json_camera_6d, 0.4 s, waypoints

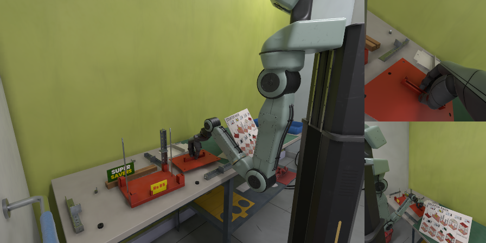R 75 209 1151, -1 96 28, -52 -25 82, 8, tips 20 40 149, 31 67 150, 7 67 149, -13 52 67. Base. Camera 528, -2 -97 -24
{"arm": {"position": [0.075, 0.209, 1.151], "rotation": [-0.855, 0.133, -0.501, -0.518, -0.245, 0.820], "gripper": 0.008, "thumb": [0.020, 0.040, 0.149], "index": [0.031, 0.067, 0.150], "middle": [0.007, 0.067, 0.149], "ring": [-0.013, 0.052, 0.067]}, "base": [0.000, 0.000, 0.000]}

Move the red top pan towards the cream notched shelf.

{"arm": {"position": [0.075, 0.211, 1.152], "rotation": [-0.855, 0.130, -0.502, -0.518, -0.243, 0.820], "gripper": 0.000, "thumb": [0.023, 0.060, 0.143], "index": [0.029, 0.057, 0.146], "middle": [0.007, 0.059, 0.145], "ring": [-0.013, 0.052, 0.067]}, "base": [0.000, 0.000, 0.000]}
